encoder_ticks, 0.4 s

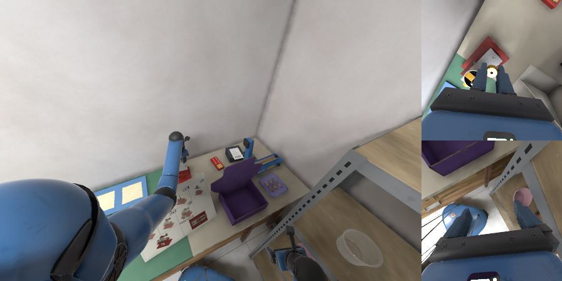R joints 0 -33 142 0 -85 156, 318 -215 1039, 41 0 -91, 38 -91 18, 94. L joints 18 32 74 0 -98 141, 625 389 1041, 14 4 -99, -36 -93 -9, 23. Torso joints 832. Base. Camera 109 26 1764, 70 23 -67, 31 -95 0
2044,1676,3667,2043,1076,3819,94,2249,2413,2892,2048,935,3654,23,832,0,0,2048

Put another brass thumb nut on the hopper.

2045,1675,3668,2044,1076,3817,94,2248,2498,2677,2052,972,3944,0,832,0,0,2048
